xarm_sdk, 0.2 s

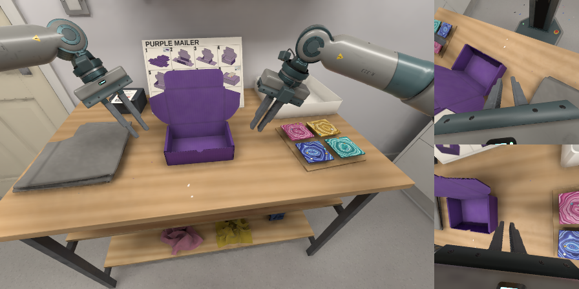R 591 -214 106, 11 33 -94, -18 -92 -35, 16. L 602 146 123, -23 -42 -88, -59 78 -22, 25. Base. Camera 138 -13 462, 73 -11 -68, -16 -99 0
right.set_servo_cartesian([591.3, -214.0, 106.0, -159.5, -2.5, -12.0])
right.set_gripper_position(103)
left.set_servo_cartesian([601.8, 146.1, 123.4, -166.1, -25.0, -148.6])
left.set_gripper_position(163)
base.move(0.0, 0.0, 0.0)

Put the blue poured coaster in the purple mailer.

right.set_servo_cartesian([575.8, -287.0, 100.0, -169.0, -2.0, -6.4])
left.set_servo_cartesian([598.2, 162.5, 129.2, -165.1, -32.3, -140.3])
